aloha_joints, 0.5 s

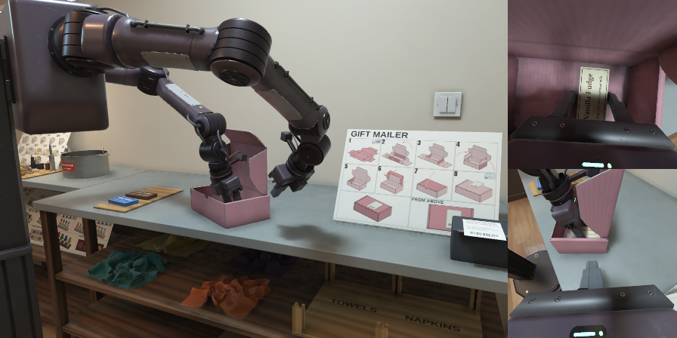R joints 80 59 -107 79 -38 42 30, 529 -235 111, 5 74 -67, 100 -2 6, 0. L joints 83 -3 -120 74 -54 -18 -17, 511 -63 24, 34 -3 -94, -9 -100 0, 64. Torso joints 846. Base. Camera -149 -1012 378, 60 78 -19, 79 -62 -2
[1.450, -0.060, -2.097, 1.289, -0.941, -0.318, -0.289, 0.58, 1.393, 1.025, -1.875, 1.379, -0.669, 0.725, 0.520, 0.00, 0.846, 0.000, 0.000, 0.000]

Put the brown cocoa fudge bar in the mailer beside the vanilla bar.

[1.656, 0.128, -2.012, 1.790, -1.122, -0.458, -0.023, 0.58, 1.398, 1.026, -1.874, 1.382, -0.673, 0.724, 0.522, 0.00, 0.844, 0.000, 0.000, 0.000]
